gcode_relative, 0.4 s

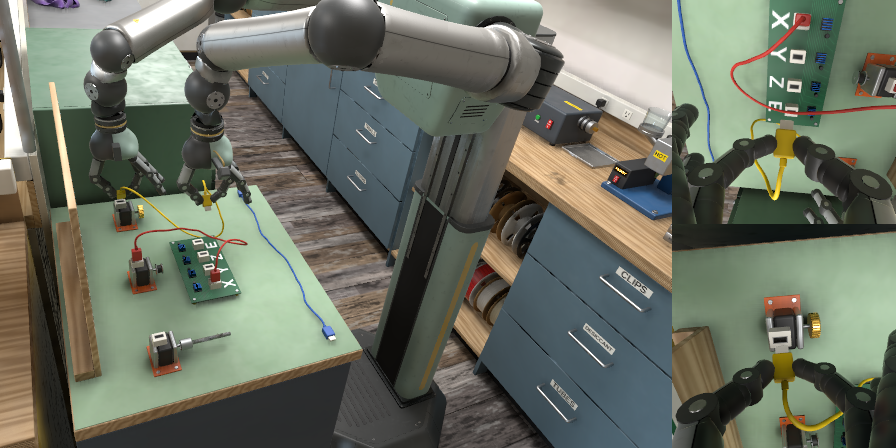R 668 -190 97, -4 2 -100, -100 0 4, 12, tips 0 -16 144, 23 89 140, 0 14 146, -23 82 144. L 523 -28 161, -4 -9 -100, 100 1 -4, 11, tips 0 16 144, 23 -77 145, 0 -13 145, -23 -77 145. Base. Camera 769 858 755, -44 -70 -56, -89 44 15

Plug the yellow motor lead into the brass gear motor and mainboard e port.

T1 G91 G1 X-0.3 Y0.4 Z0.0 A0.0 B0.0 C0.0 S0.0
T2 G91 G1 X6.3 Y-38.4 Z-44.8 A-8.2 B0.5 C0.5 S0.0
